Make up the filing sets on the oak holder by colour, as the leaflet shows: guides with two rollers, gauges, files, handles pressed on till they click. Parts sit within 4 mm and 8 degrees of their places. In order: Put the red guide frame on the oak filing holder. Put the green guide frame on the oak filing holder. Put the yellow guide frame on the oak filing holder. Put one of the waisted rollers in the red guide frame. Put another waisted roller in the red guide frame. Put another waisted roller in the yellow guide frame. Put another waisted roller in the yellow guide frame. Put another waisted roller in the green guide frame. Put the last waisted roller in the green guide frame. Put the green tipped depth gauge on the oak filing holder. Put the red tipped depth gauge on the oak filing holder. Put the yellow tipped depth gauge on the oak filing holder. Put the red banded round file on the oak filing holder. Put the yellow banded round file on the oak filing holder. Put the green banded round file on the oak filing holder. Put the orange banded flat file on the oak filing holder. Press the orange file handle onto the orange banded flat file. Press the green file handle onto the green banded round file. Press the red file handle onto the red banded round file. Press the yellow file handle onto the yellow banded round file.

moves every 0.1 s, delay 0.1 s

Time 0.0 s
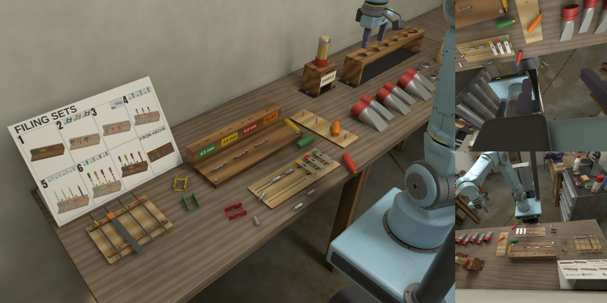C539 R603611515500600500575500566072e623553437

hold
B500500504
B500500516
B500500532
B500500546
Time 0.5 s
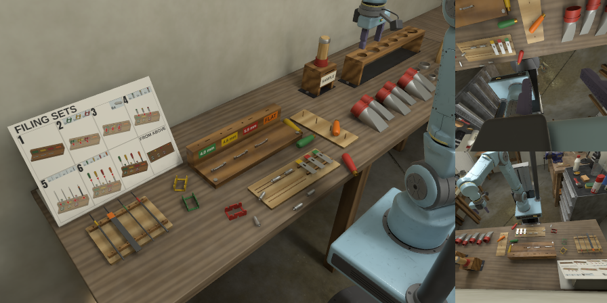C539 R599611514500600500573500568072e622553436

B500500558
B500500565
B500500570
B500500571
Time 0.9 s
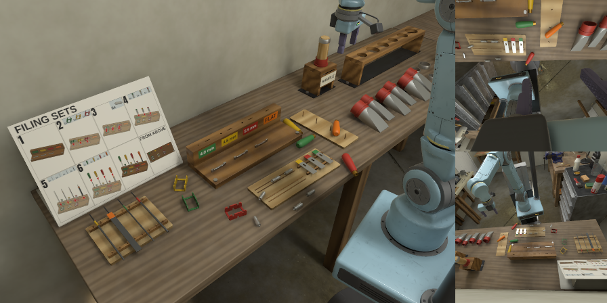C539 R580611505500600500560500580072e617553433

B500500567
B500500558
B500500548
B500500535
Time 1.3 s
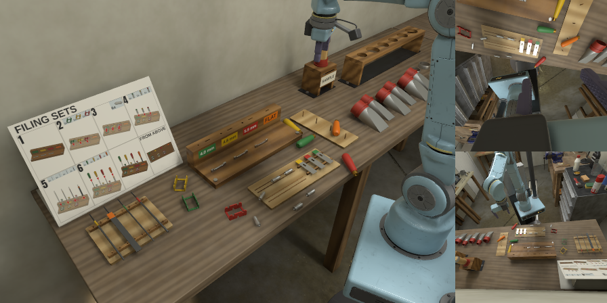C539 R562611492500600500543500590072e612553429

B500500520
hold
hold
hold
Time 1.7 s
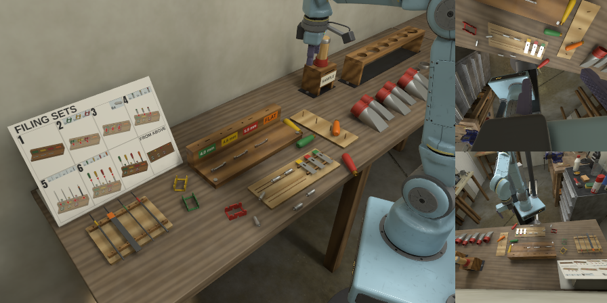C539 R558611488500600500538500592072e610553427

hold
hold
R497505496500498500471
R492512491500496500500
R485522482500494500500
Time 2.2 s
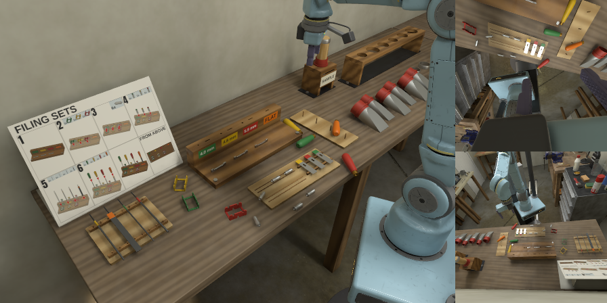C539 R557612488500600500537500593072e610553426

R480530475500491500500
R478534472500489500500
R477536471500489500500
R476537470500489500500
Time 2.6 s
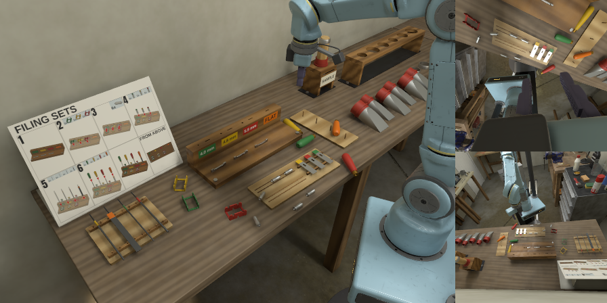C539 R550624478500600500525500597043e608553425

R475537469500488500500
R475537470500488500500
R476536471500488501500
R476537470500488501500
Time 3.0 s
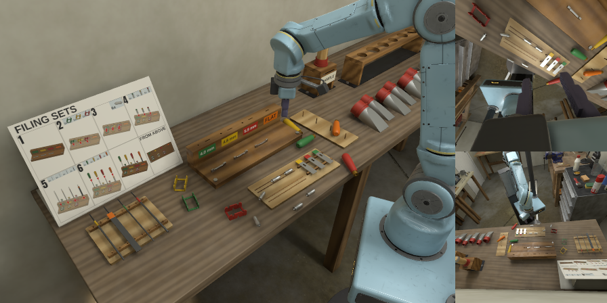C539 R539640465500600500508500600043e602555427

R476537469500489500500
R476537469500489500500
R476536471500489500500
R476537470500488500500
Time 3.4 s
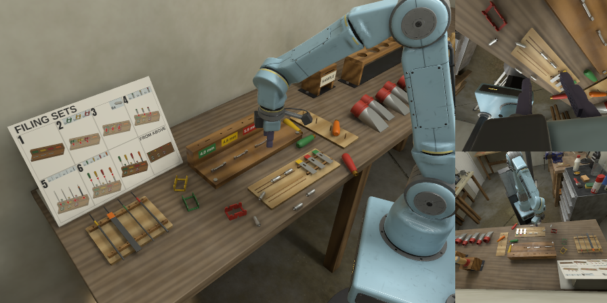C539 R529657451500600500490500600043e591558429

R475537470500488501500
R476537470500489501500
R476537470500489500500
R476538470500489500500
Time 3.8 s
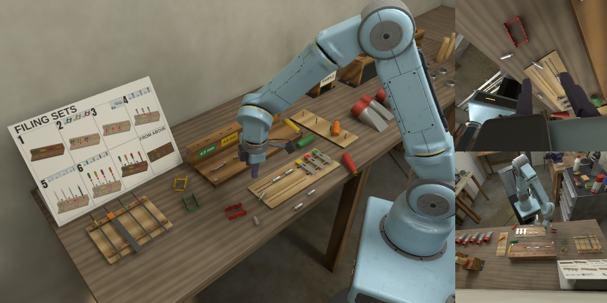C539 R518673438500600500473500596043e576565430

R478536473500489500500
R486530482500493501500
R493522492501497501500
R498511498
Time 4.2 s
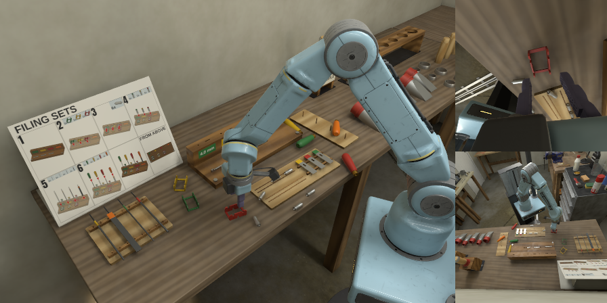C539 R509688427500600500459501591043e562575429

R500504499500500500500
hold
hold
R500502500
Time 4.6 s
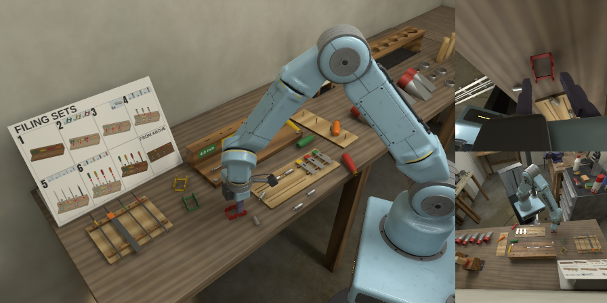C539 R509691427500600500458500591043e560576428

R500506501
R500511502
R501513502
R501510502499499500500
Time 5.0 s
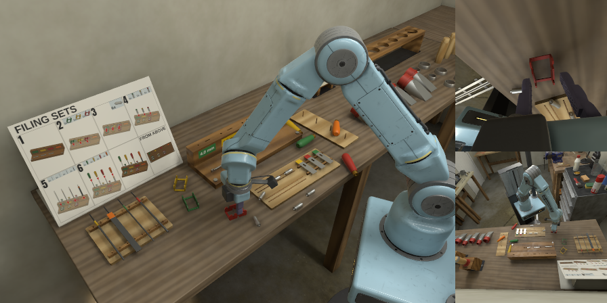C539 R509694427500600500458500591043e558578429

R499506502
hold
R500501500
R501500500500500500460
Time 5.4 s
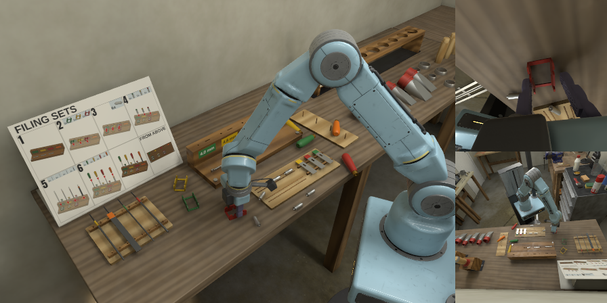C539 R509697428500600499458501591043e556580430

R500500500500500500460
R500500500500500500460
R500500500
hold
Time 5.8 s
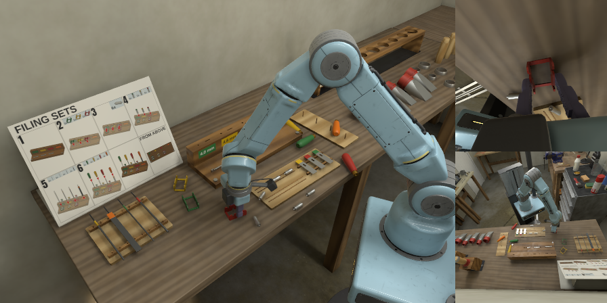C539 R509697428500600499458501591034e556580430

hold
R500490502500502500500
R501481506500504500500
R504480516500508500500
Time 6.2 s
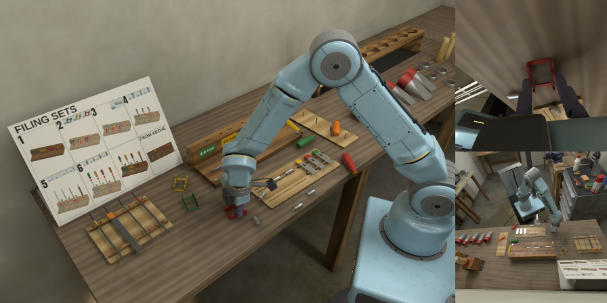C539 R509696428500600499459501591034e557579430

R507486526500512500500
R508491533500515500500
R509495536500518500500
R508497538500519500500
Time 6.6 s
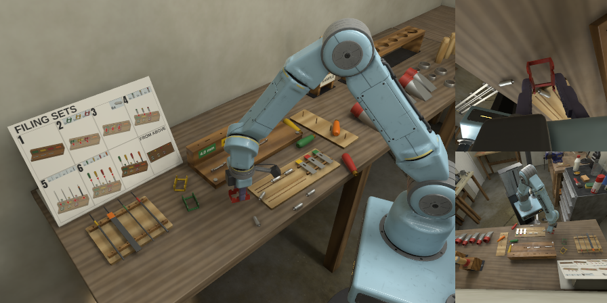C539 R512689438500600499474501597034e563575433

R509496539500519500500
R509496538501518500500
R509496538501519500500
R509497538500519500500
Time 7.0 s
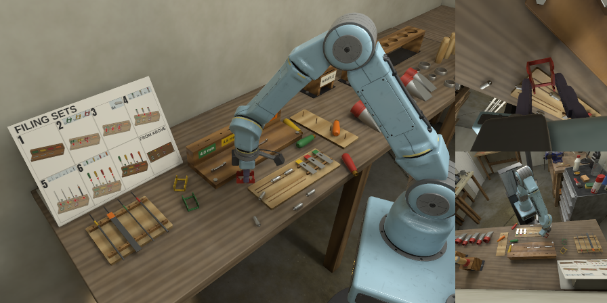C539 R515687455499600500503500600034e566574439

R509497538500519500500
R509496539500519500500
R509496538500519500500
R509496538500518500500
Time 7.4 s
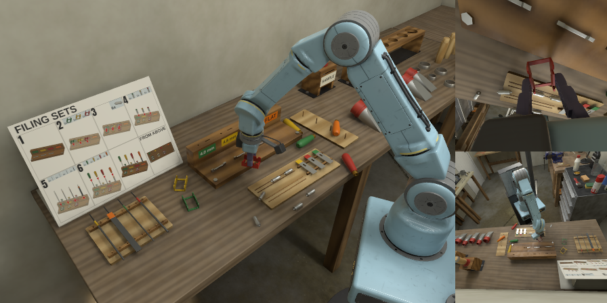C539 R519686471499600500531501595034e568575445

R509497538500519500500
R510497538500519500500
R510496538500518500500
R509497537500518500500
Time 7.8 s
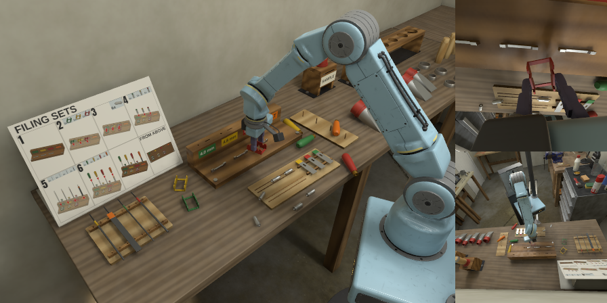C539 R523684488499600499557501582034e570577452

R508500534501517500500
R505506523501511500500
R503510512500506500500
R501508504
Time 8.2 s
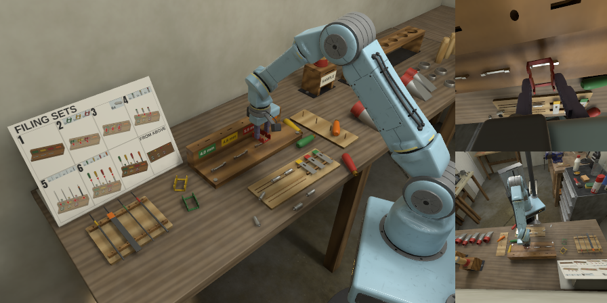C539 R526684502499600500574501567034e570581457

hold
hold
hold
R500501500
R500503500
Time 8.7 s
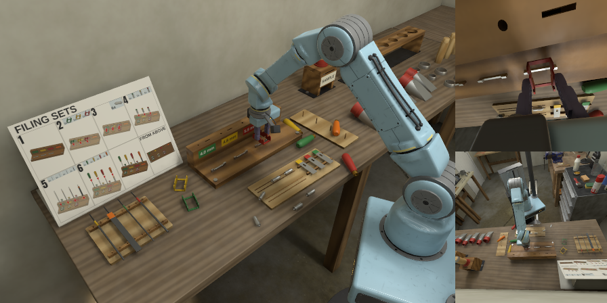C539 R526687503499600500576501565034e569582458

R500506499
R500508499500501500500
R500508499
R500508500
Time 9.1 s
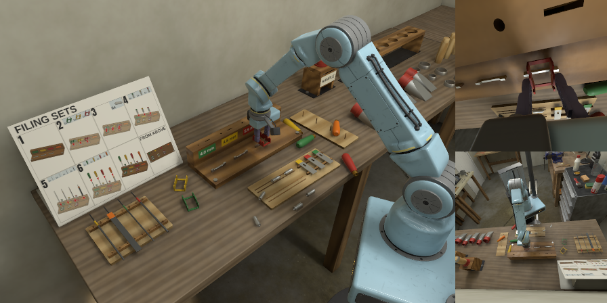C539 R526689503499600500576501565034e568583459

R500506500
R500505500
hold
hold
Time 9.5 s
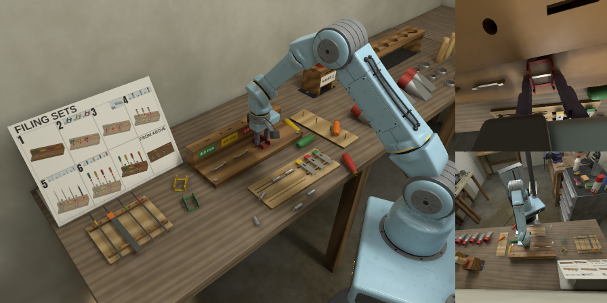C539 R526692503499600500576501565034e567585460

hold
R500500500500500500510
R500500500500500500505
hold
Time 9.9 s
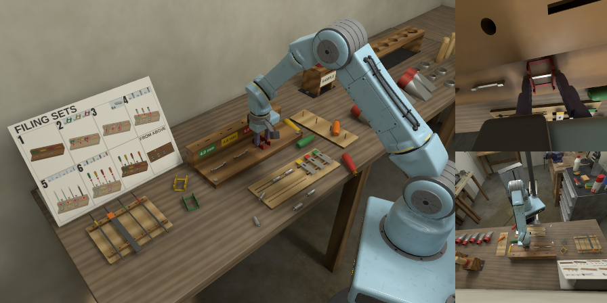C539 R526692503499600500576501565041e567585460

hold
R499500500
R499500499
R499500499
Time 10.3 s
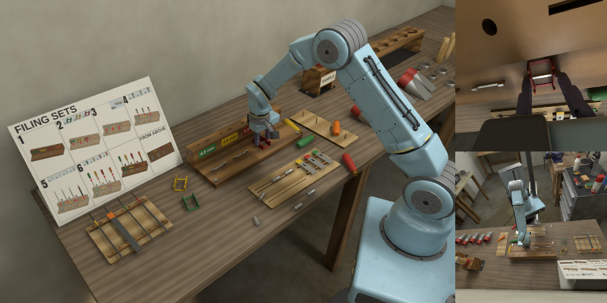C539 R526692503499600500576501565039e567585460

hold
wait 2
R500496500
R499491499
R496484495
